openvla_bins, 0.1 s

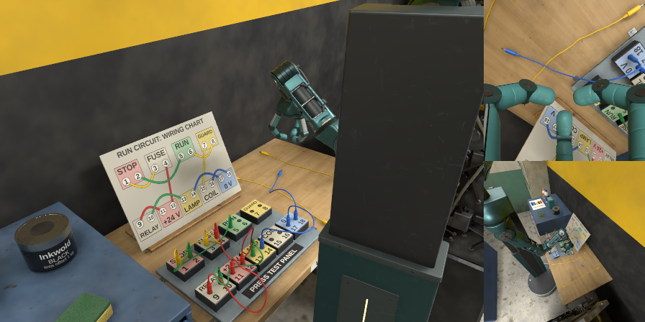R 156 -69 1192, 2 85 53, -45 48 -75, 23, tips 0 -20 136, 17 10 136, -17 10 136. Base. Camera 757, -4 -87 -48

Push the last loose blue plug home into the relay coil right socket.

128 125 131 128 128 128 40 128 128 128 128 128 128 128 128 128 128 128 128
